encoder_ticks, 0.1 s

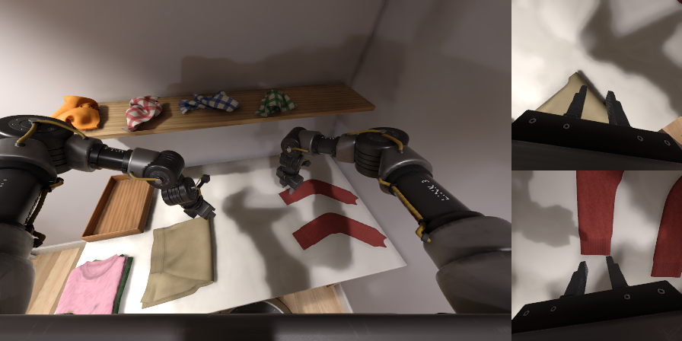R joints 80 11 -106 67 -71 -9 15, 597 -149 881, 8 -8 -99, -75 -67 -1, 35. L joints 89 33 -118 121 -54 -25 -46, 453 183 924, 20 -16 -97, -60 -80 0, 35. Torso joints 833. Base. Head 0 48. Camera 129 0 1527, 67 0 -74, 0 -100 0
2960,2172,846,2811,1237,1950,2224,35,3063,2422,709,3421,1429,1763,1524,35,833,0,0,2048,2047,2595

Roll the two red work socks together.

2941,2164,850,2762,1247,1953,2248,35,3050,2353,706,3409,1446,1736,1528,35,832,0,0,2048,2049,2595
